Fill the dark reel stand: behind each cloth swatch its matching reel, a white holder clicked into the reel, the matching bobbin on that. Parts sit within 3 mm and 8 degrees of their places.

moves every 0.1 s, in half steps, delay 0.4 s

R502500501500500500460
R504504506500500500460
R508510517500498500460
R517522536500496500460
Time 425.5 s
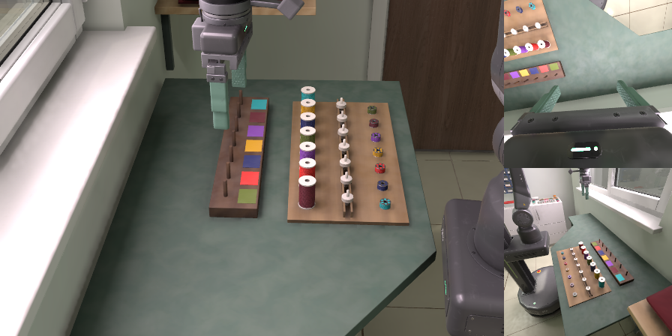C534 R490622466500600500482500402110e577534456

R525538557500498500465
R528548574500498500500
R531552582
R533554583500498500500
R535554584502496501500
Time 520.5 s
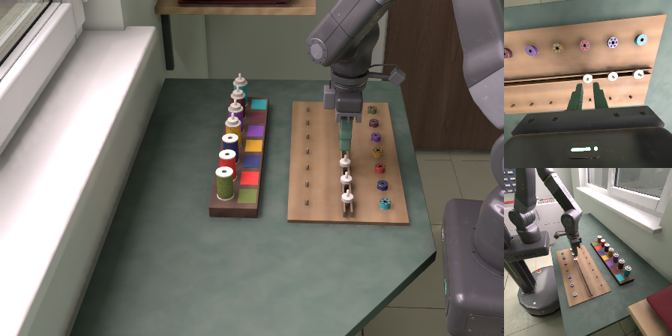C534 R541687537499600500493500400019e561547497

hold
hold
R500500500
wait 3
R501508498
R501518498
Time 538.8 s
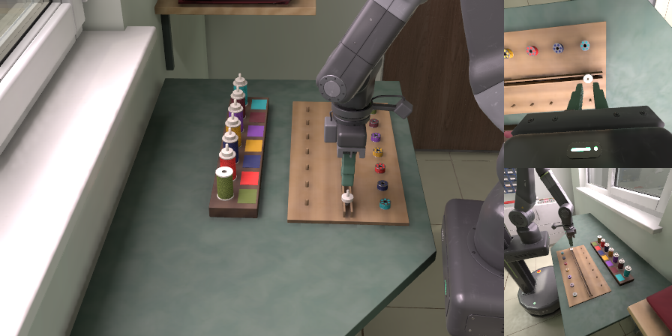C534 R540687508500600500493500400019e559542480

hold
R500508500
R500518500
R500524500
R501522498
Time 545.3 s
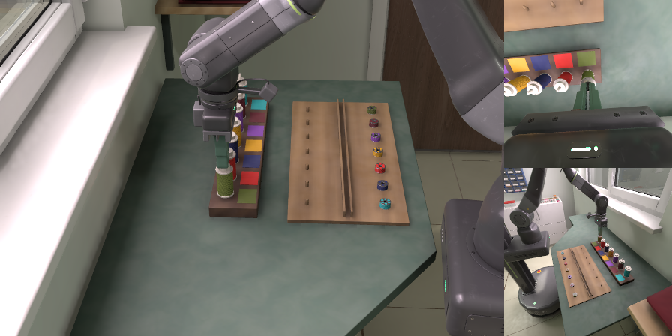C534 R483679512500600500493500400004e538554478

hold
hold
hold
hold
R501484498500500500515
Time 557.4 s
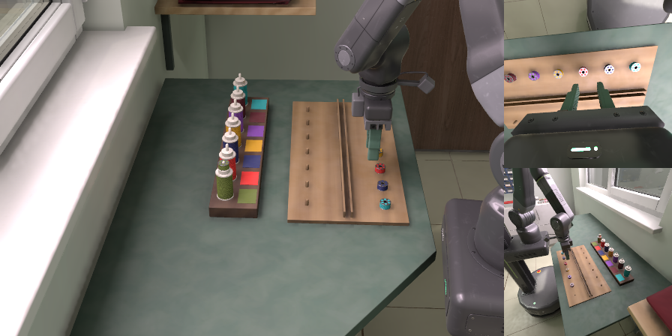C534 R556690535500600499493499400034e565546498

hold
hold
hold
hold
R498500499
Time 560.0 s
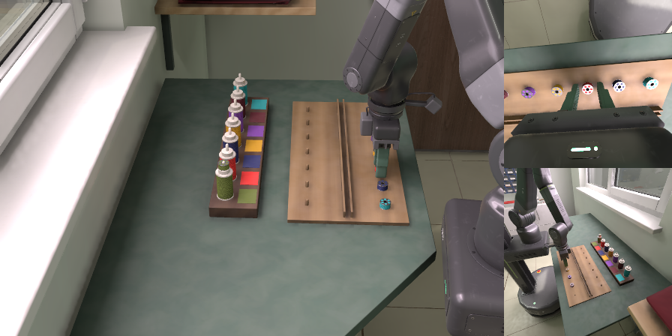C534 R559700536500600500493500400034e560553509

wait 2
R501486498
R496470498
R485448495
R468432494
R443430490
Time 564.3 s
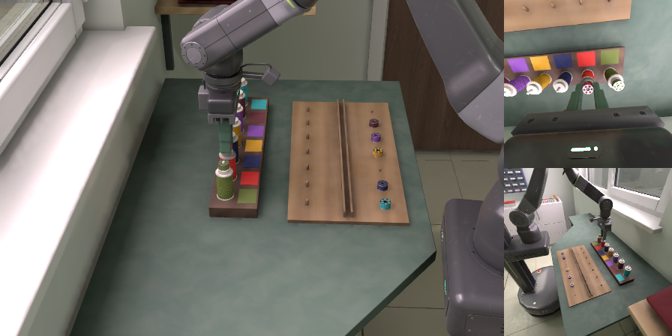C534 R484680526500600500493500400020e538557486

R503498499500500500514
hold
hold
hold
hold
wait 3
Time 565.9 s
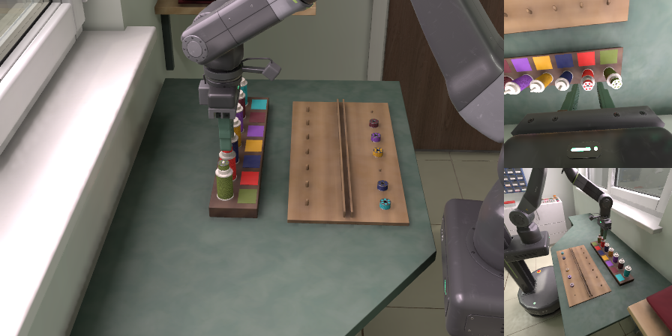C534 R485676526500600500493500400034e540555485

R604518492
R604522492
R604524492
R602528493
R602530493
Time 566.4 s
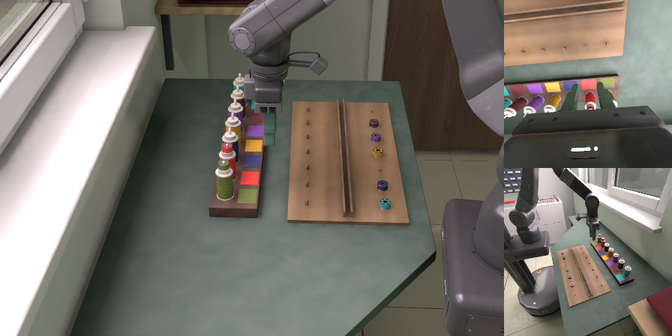C534 R507674525500600500493500400034e553546483

R602532493
R598534491
R594536492
R578536493
R559534496
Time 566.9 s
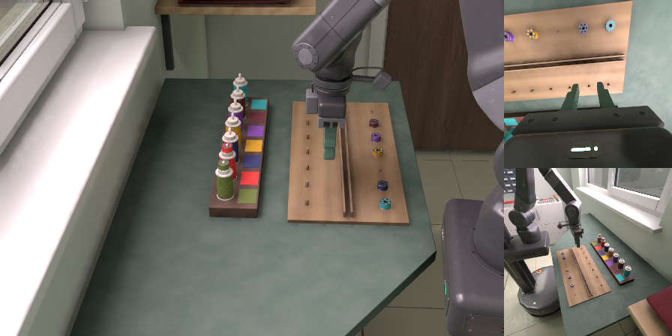C534 R532680523500600500493500400034e562543485

R534528498
R514522498
hold
hold
hold
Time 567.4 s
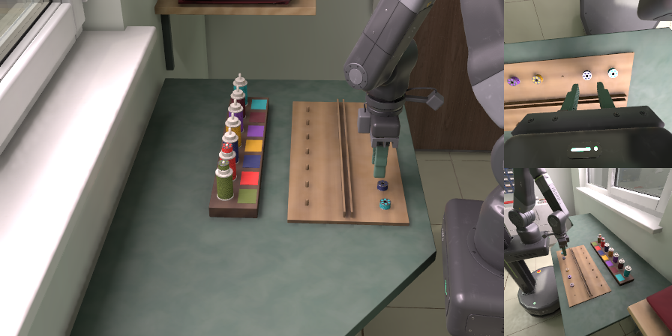C534 R557691522500600500493500400034e564544493

R501500498
R500502500
R500510500
R498520499
R499526497
R501526498
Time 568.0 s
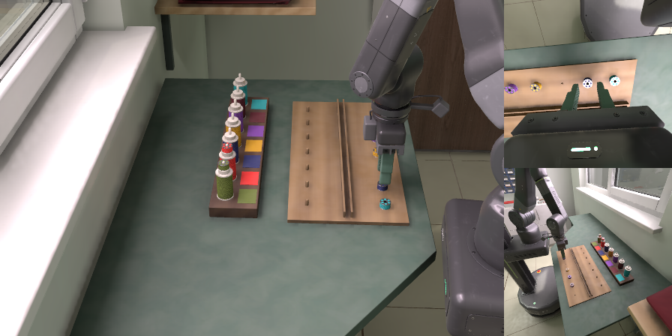C534 R558694521500600500493500400034e562546496

R501518498
R500510500
hold
hold
R501498498500500500483
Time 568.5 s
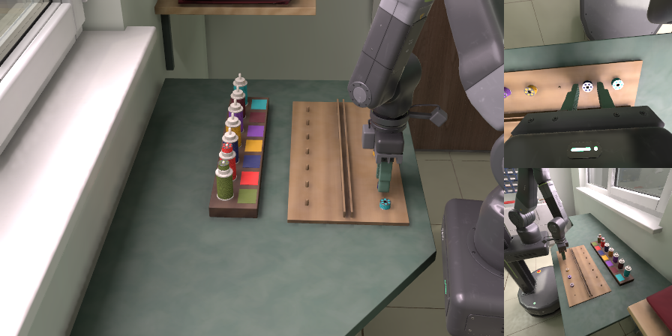C534 R558699521500600500493500400034e557550500

R501500498
hold
hold
hold
hold
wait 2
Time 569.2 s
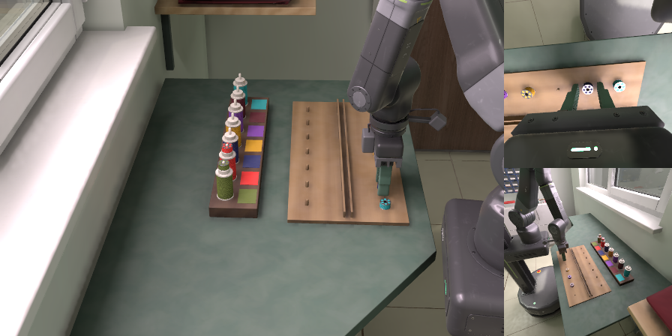C534 R558700522500600500493500400034e556552501

R501486498
R498472499
R483460503
R461454509
R434452514
R416454521
R406458524
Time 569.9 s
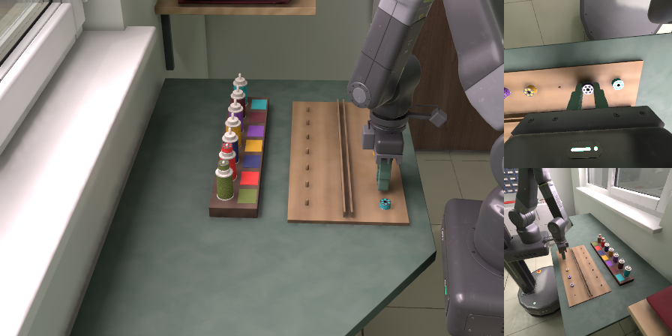C534 R558698522500600500493500400020e558549499

R403460525
R402464524
R401468526
R401470526
R402470524
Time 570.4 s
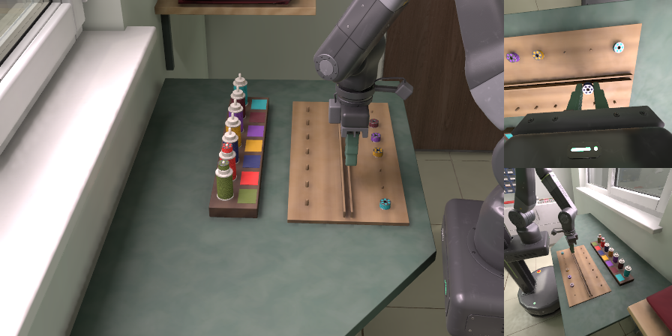C534 R540686526500600500493500400020e560545490

R401472526
R401476526
R403478525
R411482522
R426490517
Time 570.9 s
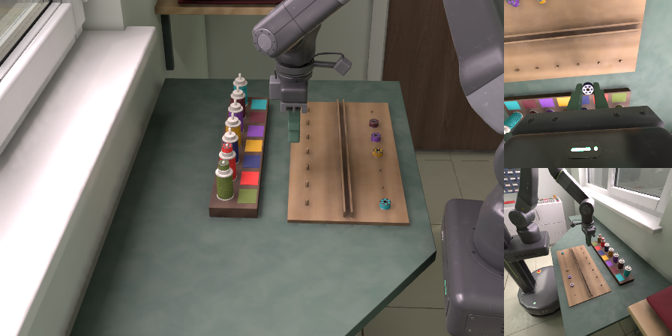C534 R513677533500600500493500400020e553548489

R446498513
R470508508
R490514502
hold
R501502498
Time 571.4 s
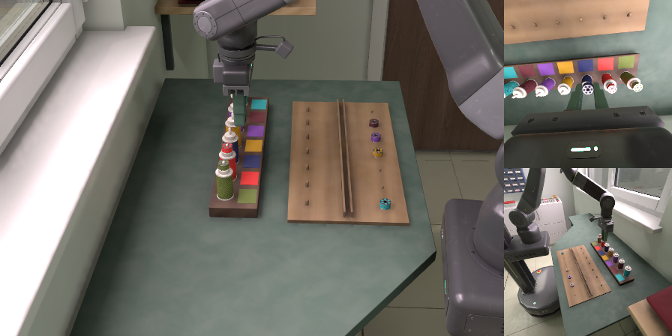C534 R489672540501600500493500400020e542555491

hold
hold
R503504497
R503512497
R503520499
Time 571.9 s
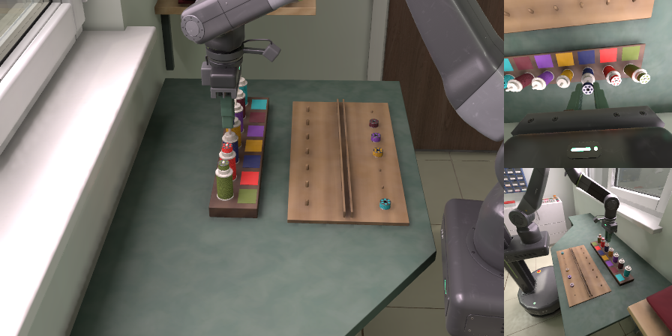C534 R485675541500600500493500400020e539558493

R501522498
R501518498
R501514498
hold
hold
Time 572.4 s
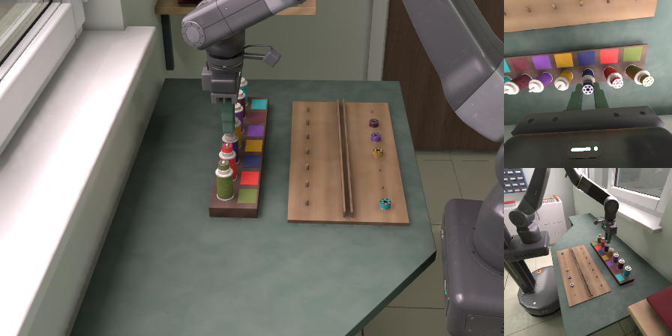C534 R485678541500600500493500400020e538559493

hold
R503498499500500500514
hold
hold
hold
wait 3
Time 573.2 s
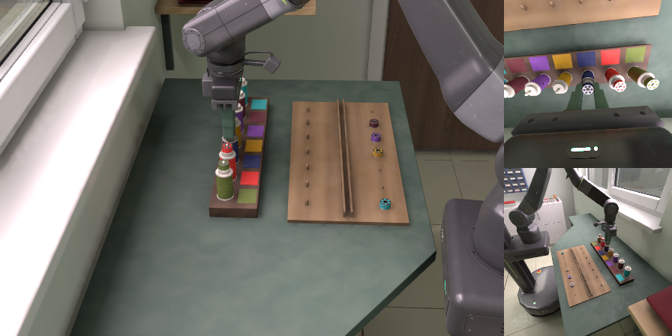C534 R485681541500600500493500400020e537561494

hold
R501486498
R503472497
R515462500
R536464503
R565476507
R588490509
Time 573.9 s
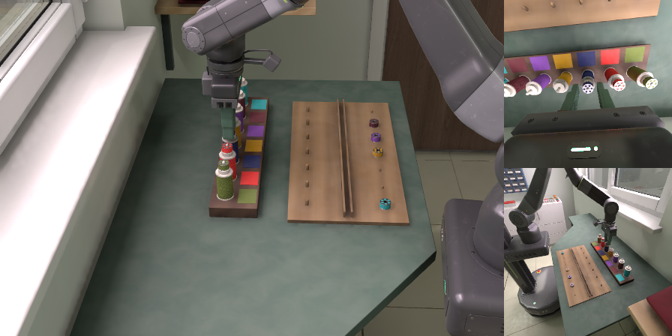C534 R485680541500600500493500400034e537561494

R603502511
R606510513
R606518513
R604522512
R604524512
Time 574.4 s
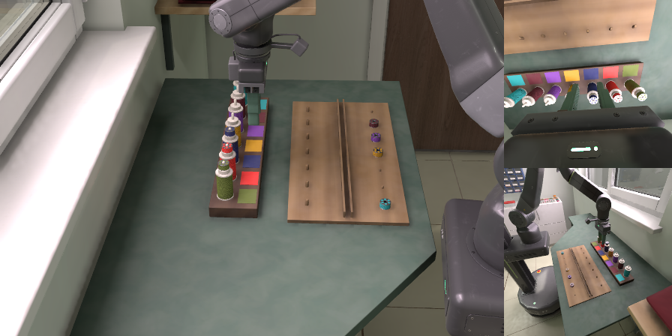C534 R500673543500600500493500400034e546553493

R604526512
R603530511
R601532510
R601534510
R596536510
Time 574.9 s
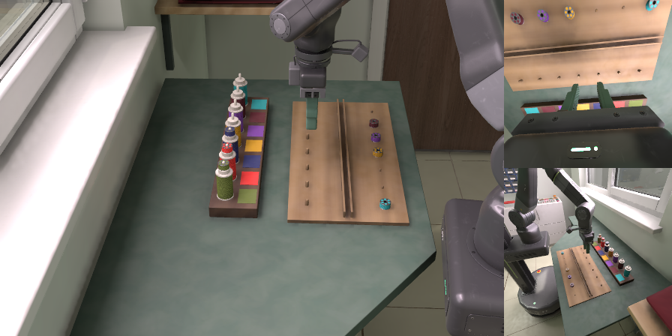C534 R528679546500600500493500400034e558548496

R580534507
R559532505
R534528502
R513522499
R503510499
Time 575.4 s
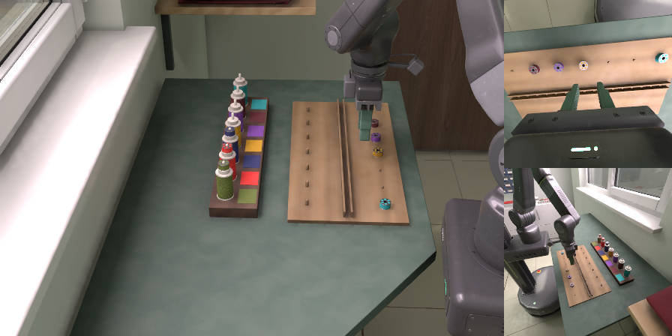C534 R554688550500600499493499400034e566549505

hold
hold
R500510500
R498520499
R498526499
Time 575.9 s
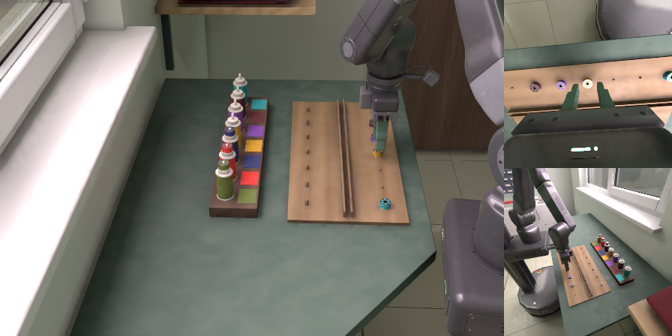C534 R560694550500600500493500400034e567552511

R501526498
R501518498
R501508498
hold
R501500498
R500500500500500500483
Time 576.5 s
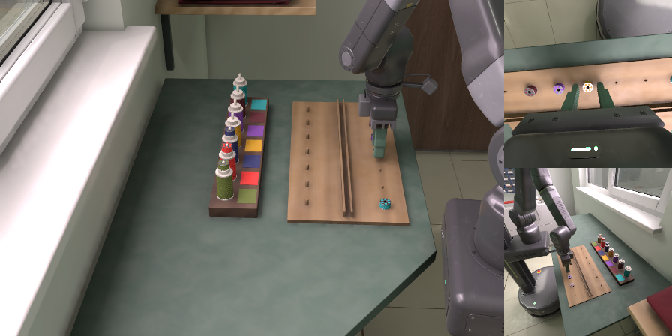C534 R560699550500600500493500400034e564555515

hold
hold
hold
hold
hold
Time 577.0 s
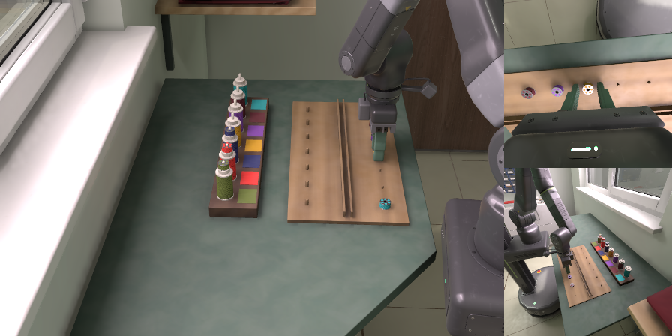C534 R560700551500600500493500400034e564556516

R501486498
R499472497
R483460499
R461454500
R434452501
R415454504
R405458506
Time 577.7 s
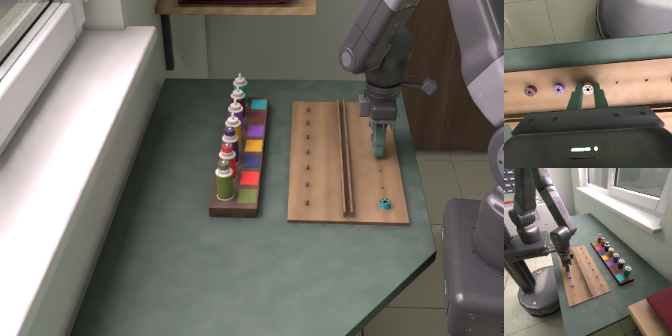C534 R560698551500600500493500400020e565554514

R401460506
R400462503
R400466503
R401470506
R399472505
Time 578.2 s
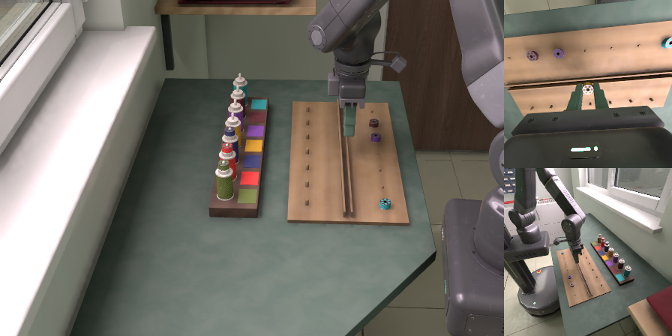C534 R545687551501600500493500400020e562550504

R399472505
R399472505
R402478504
R409482503
R427490502
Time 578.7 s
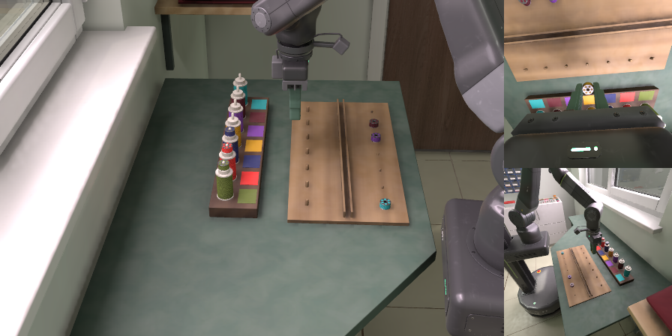C534 R515677554501600500493500400020e552553500

R446498502
R471508500
R489512500
R498510499
hold
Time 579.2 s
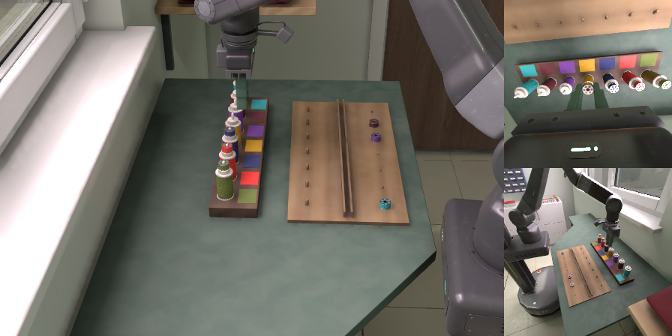C534 R490672555501600500493500400020e541560500

hold
hold
hold
R502504496
R502512496
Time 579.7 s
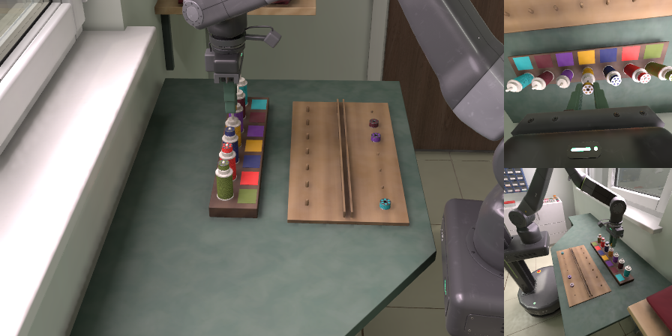C534 R486675556500600500493500400020e538563501

R502518496
R503520499
R503518499
R501514498
hold
hold
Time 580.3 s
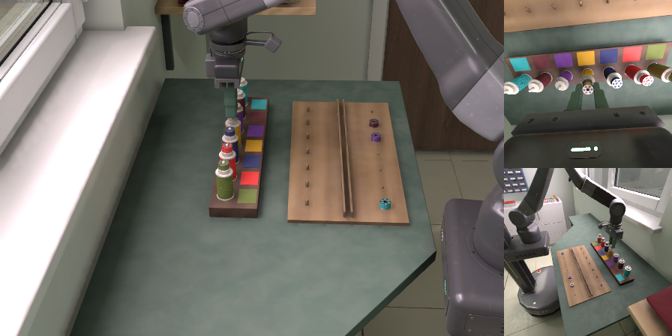C534 R486678555500600500493500400020e537564501

hold
R503498499502500501514
hold
R502498496
hold
hold
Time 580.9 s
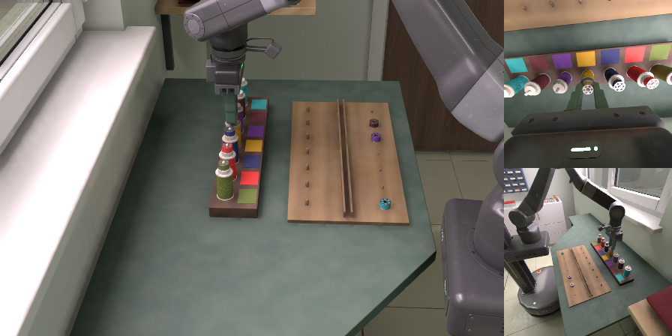C534 R486680555500600500493500400020e536565502

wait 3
R501484498
R504472500
R517464501
R534464502
R563474506
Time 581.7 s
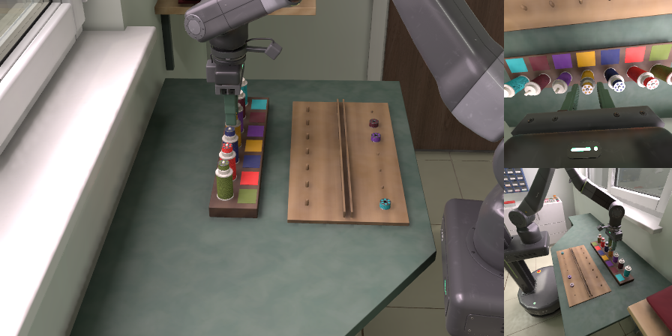C534 R486680555500600500493500400034e536565502

R588488509
R603502511
R606510513
R606518513
R604522512
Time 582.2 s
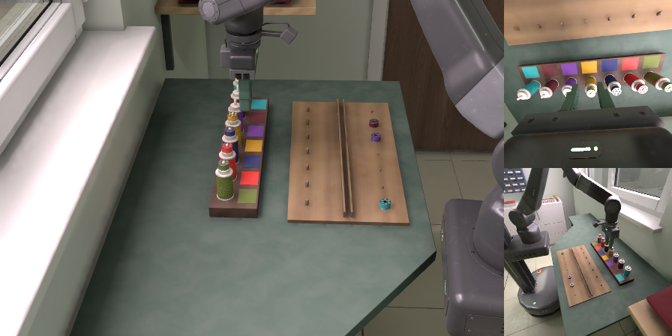C534 R496673557500600500493500400034e543559500

R604524512
R605526510
R603528511
R601532510
R601534510
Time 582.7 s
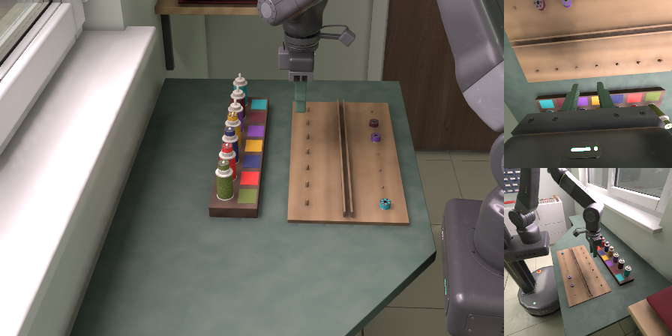C534 R523677560500600500493500400034e555553503

R594536509
R579534509
R560532507
R534526502
R513522499
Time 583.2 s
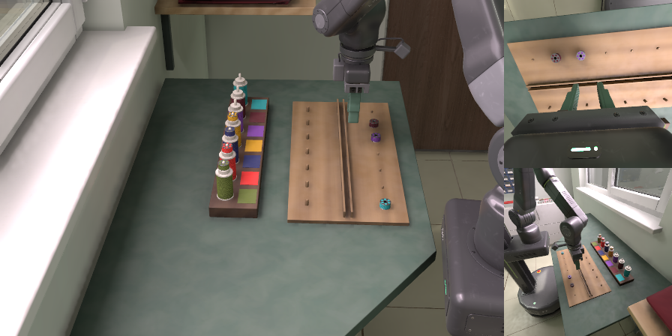C534 R550686563500600500493500400034e565552510

hold
R501504498
hold
hold
R498508499
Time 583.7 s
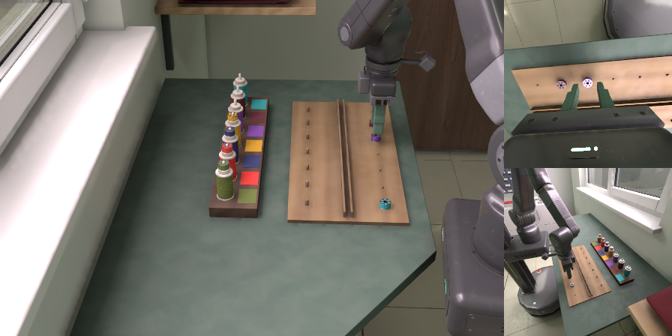C534 R561694565500600500493500400034e569555517

R498518499
R500526500
R501524498
R501518498
R501508498
R501502498
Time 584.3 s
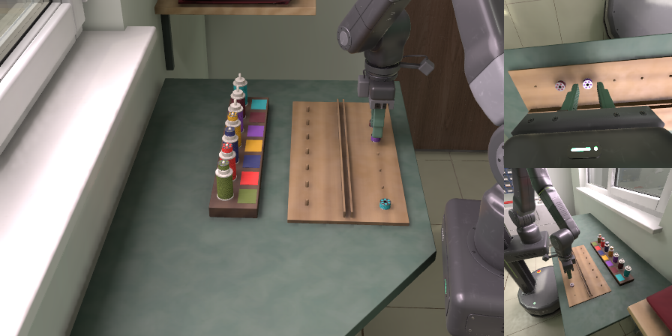C534 R561696565500600500493500400034e568557519

hold
R501500498500500500483
hold
hold
hold
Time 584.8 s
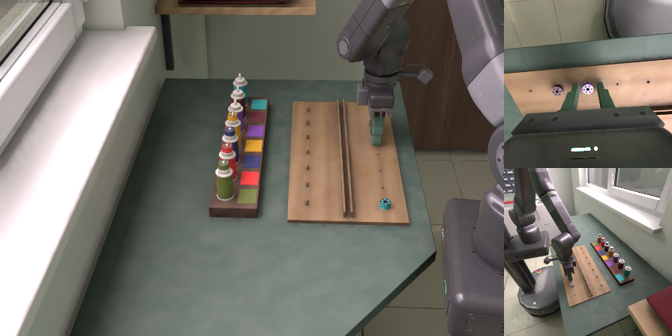C534 R561700565500600500493500400034e566559522

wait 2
R501486498
R496470498
R483452499
R462442501
R437440503
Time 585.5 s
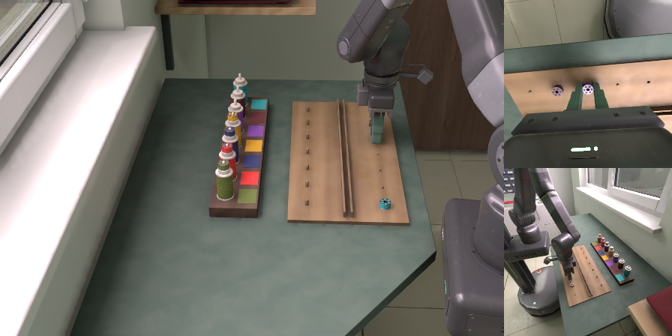C534 R561700565500600500493500400020e566560522

R417444504
R405450506
R404456505
R402460504
R399464505
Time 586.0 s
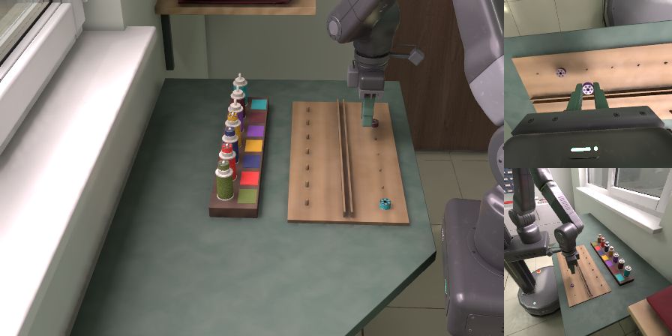C534 R553688565500600500493500400020e566554514

R399468505
R399472505
R397474504
R397478504
R399484505
